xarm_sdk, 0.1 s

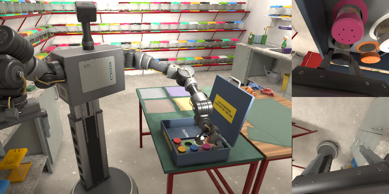R 474 -449 439, 0 0 -100, 0 -100 0, 110. L 679 420 80, 35 48 -81, -81 59 0, 45. Base. Camera 1059 -509 799, -67 62 -42, 68 73 0
right.set_servo_cartesian([473.6, -449.1, 439.0, -180.0, 0.0, 0.0])
right.set_gripper_position(850)
left.set_servo_cartesian([678.7, 420.1, 80.4, 179.8, 36.3, -126.1])
left.set_gripper_position(351)
base.move(0.0, 0.0, 0.0)

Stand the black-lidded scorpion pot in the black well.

right.set_servo_cartesian([473.5, -449.0, 439.1, -180.0, 0.0, 0.0])
left.set_servo_cartesian([678.8, 420.0, 74.2, 179.9, 36.3, -126.1])
left.set_gripper_position(277)
